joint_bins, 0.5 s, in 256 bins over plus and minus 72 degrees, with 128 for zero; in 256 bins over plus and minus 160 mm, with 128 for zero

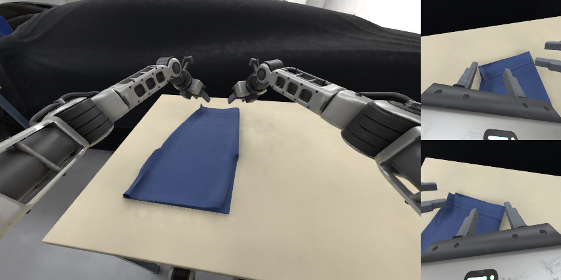R joints 83 11 -78 45 77 -50 7, 714 -48 268, 57 36 -74, 46 -88 -7, 57. L joints 78 16 -64 44 76 -55 -9, 719 105 268, 54 -40 -74, -53 -85 7, 56. Torso joints 306. Base. Head 6 43. Camera 122 8 574, 73 7 -68, 10 -100 0

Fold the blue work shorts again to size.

121 128 128 127 125 134 128 141 122 127 129 125 127 134 125 131 128 128 128 128 128 128
